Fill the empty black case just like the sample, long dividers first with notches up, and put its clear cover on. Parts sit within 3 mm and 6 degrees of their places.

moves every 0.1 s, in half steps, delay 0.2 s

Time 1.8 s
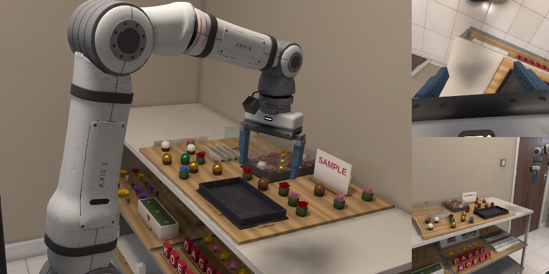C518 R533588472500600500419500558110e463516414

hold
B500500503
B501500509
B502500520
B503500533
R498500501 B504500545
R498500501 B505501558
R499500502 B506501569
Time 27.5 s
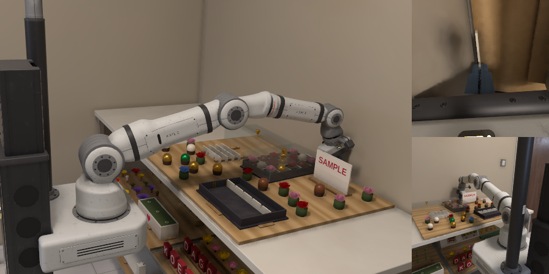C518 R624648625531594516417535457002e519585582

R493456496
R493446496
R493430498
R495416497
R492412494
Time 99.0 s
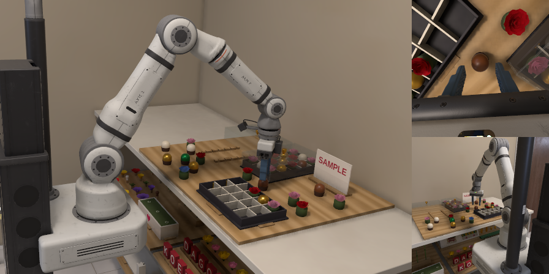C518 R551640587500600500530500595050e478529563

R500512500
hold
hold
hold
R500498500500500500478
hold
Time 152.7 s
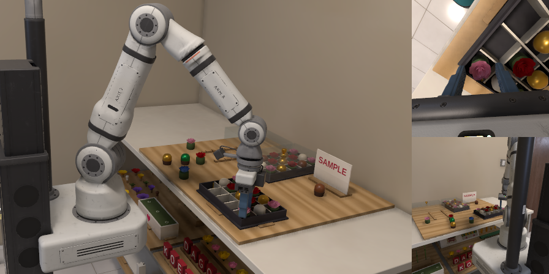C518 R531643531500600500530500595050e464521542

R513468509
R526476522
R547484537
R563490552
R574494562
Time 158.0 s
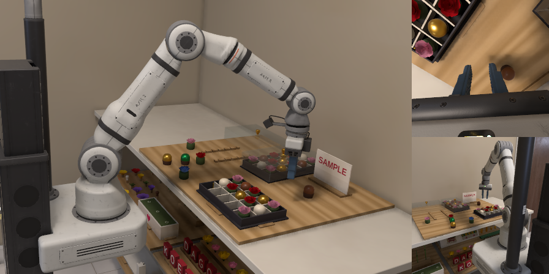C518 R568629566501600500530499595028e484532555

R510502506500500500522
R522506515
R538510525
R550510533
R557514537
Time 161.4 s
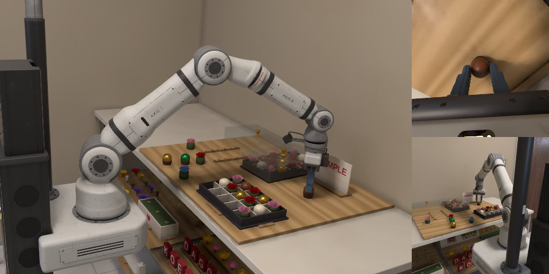C518 R586644578500600500530500595032e502548562

R454456473
R432460460
R417466451
R409476445
R407486444
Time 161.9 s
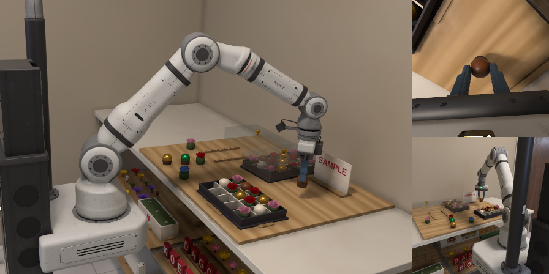C518 R577633572501600500530500595032e492537558

R407492444
R406496442
R404500442
R405502444
R407502444
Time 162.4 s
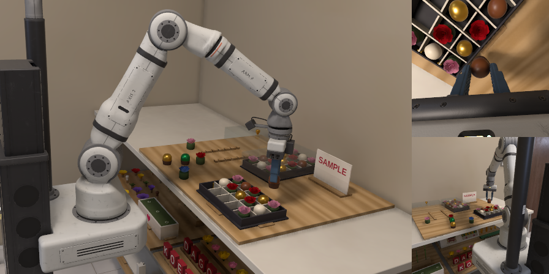C518 R552629557501600501530499595032e471524551

R414506448
R429512456
R453522471
R478532487
R495538497
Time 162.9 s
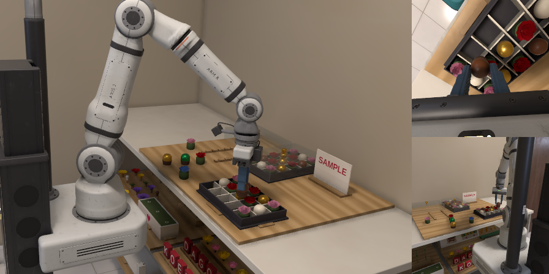C518 R530630544501600501530499595032e452518547

R500538500
R500534500
R500530500
R500522500
hold
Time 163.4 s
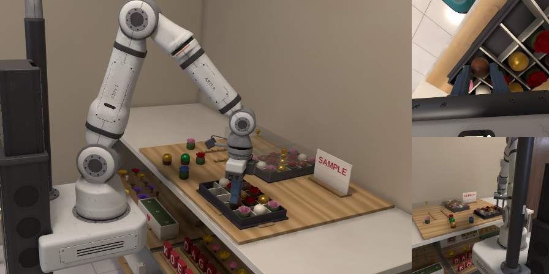C518 R525640541500600500530500595032e456519546

hold
hold
R500500500500502500518
hold
hold
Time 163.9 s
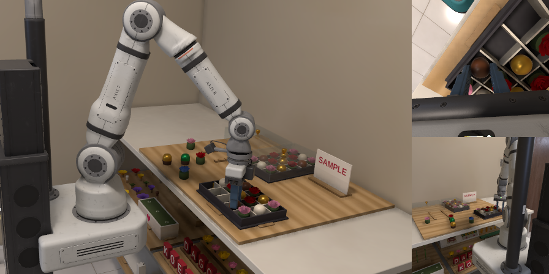C518 R525643541500600500530500595032e458519546

hold
hold
hold
R500490500
R500474500
R498466509
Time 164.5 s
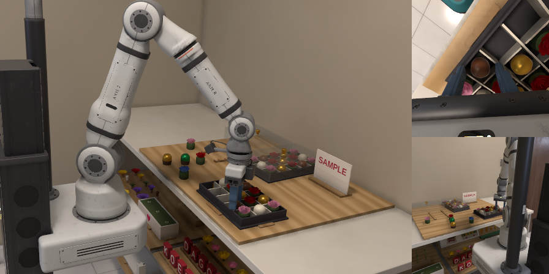C518 R525643541500600500531500595050e459519546

R494472524
R488480549
R480488575
R475492593
R474494600
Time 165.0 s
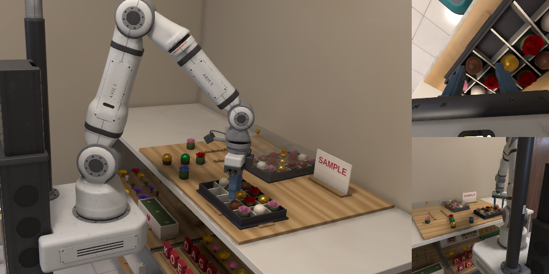C518 R524636547500600500531500595050e452518548

R473494602
R471492605
R471492605
R471492605
R471494605
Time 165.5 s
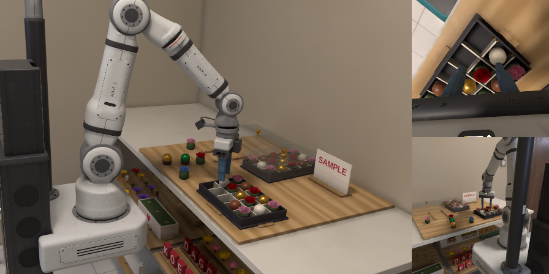C518 R518635571500600499531501595050e448517553

R474494606
R474494606
R471492605
R471492605
R471494605
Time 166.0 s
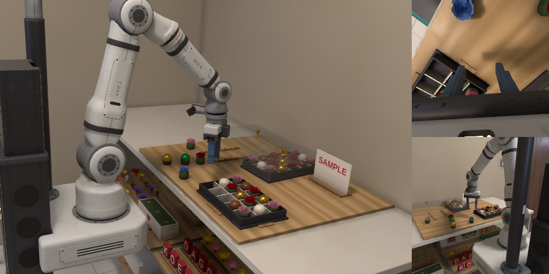C518 R510633599501600499531501595050e448518560

R473496602
R476498597
R481508579
R487522553
R492522527
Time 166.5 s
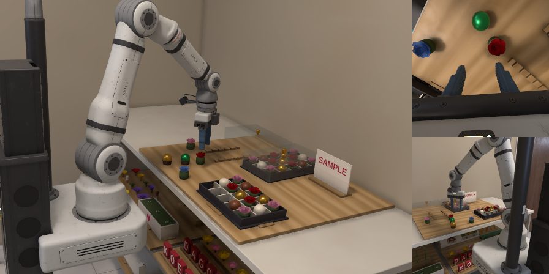C518 R502631629501600499531501595050e451520572

hold
R501502502
hold
hold
R500512500
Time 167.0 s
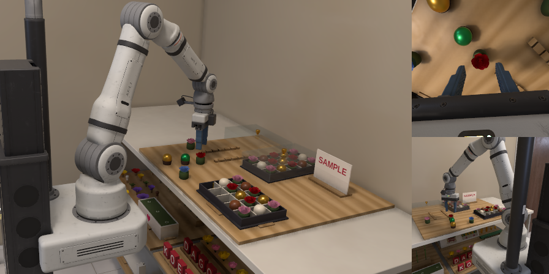C518 R500635636501600500531500595050e453522577

R499524498
R499532498
R500534500
R500530500
R500522500
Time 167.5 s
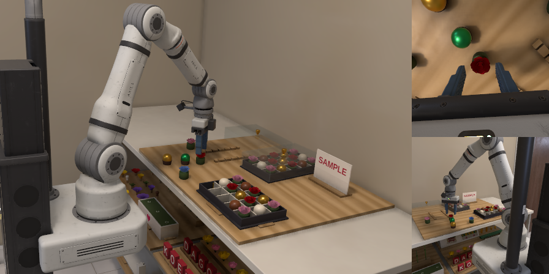C518 R500640636500600500531500595050e454523579

R499512498
hold
hold
R500498500
hold
hold
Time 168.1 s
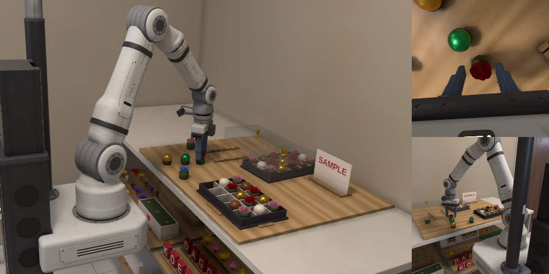C518 R500644636501600500531500595050e456525581

R500500500501500502481
hold
hold
hold
hold
hold
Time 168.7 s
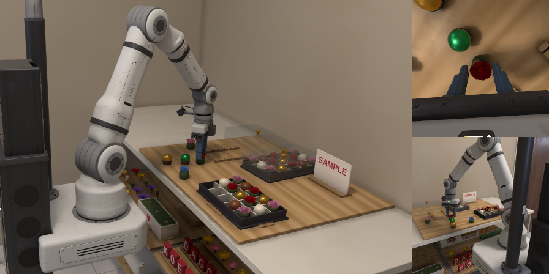C518 R500644636500600500531500595037e457525581

R500490500
R500474500
R502462493
R505458478
R509460456
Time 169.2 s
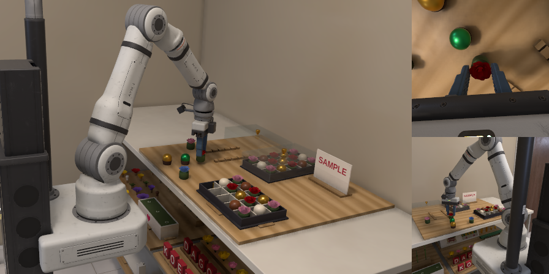C518 R500641636500600500531500595036e456524580

R515466432
R521472414
R523476403
R523482399
R523488399
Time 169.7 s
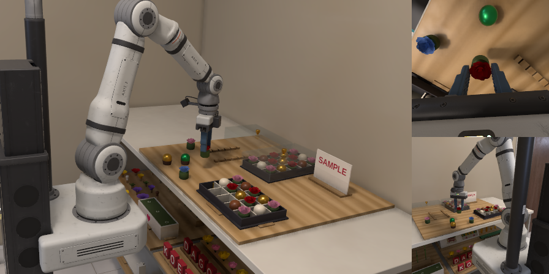C518 R504631620499600501531500595036e450519568

R525494398
R525496398
R525500396
R525502396498498499500
R525500396
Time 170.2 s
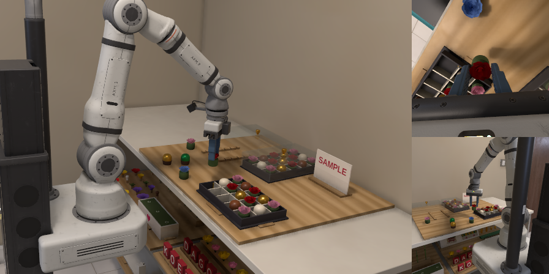C518 R510629592499600501531499595036e444517556

R525502396
R525504398
R524504401
R521508412
R517514431
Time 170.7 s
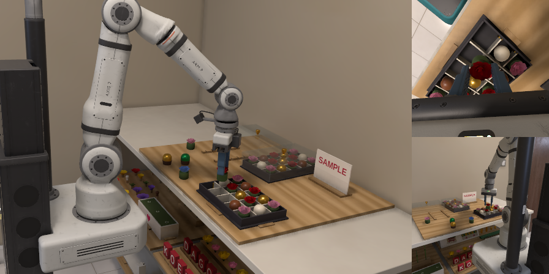C518 R516629567500600501530499595036e443516551

R512524458
R506532482
R501536496
R500538500
R500534500
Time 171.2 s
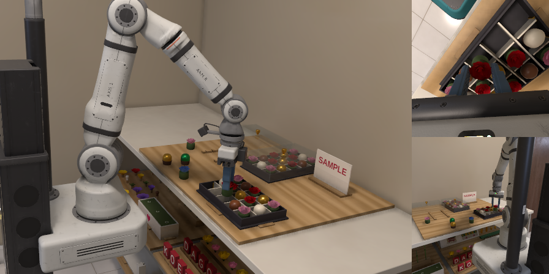C518 R520635552500600500530500595036e448517549

R500528500
R500518500
R500510500
hold
hold
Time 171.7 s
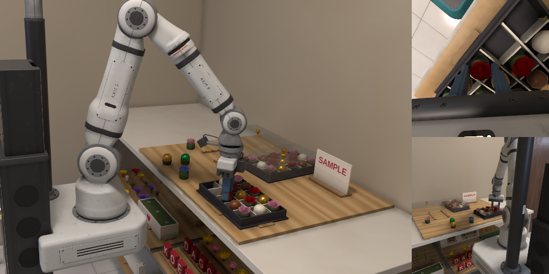C518 R520643552500600500530500595036e454518549

hold
R500498500500502500515
hold
hold
hold
R500492500
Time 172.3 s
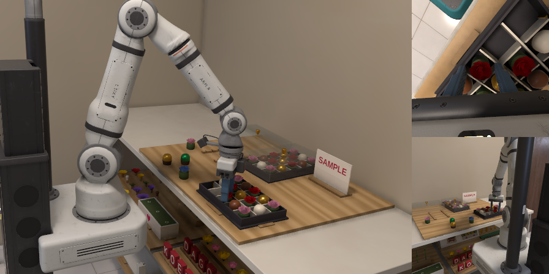C518 R520643552500600500531500595051e454518549

R500476500
R494466508
R487470520
R477480537
R464488559
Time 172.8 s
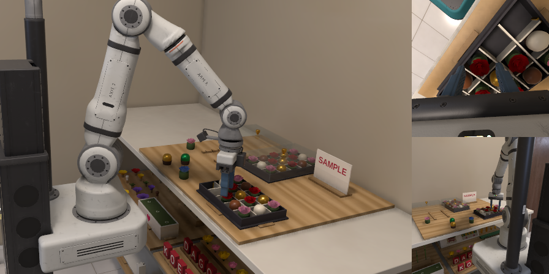C518 R519638553500600500531500595051e450517549

R453492574
R449494583
R446494586
R444492587
R444494587
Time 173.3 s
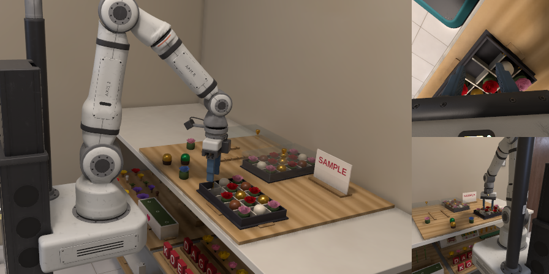C518 R508635571500600499531501595051e441516551

R444494589
R444494589
R444492587
R444492589
R444494589
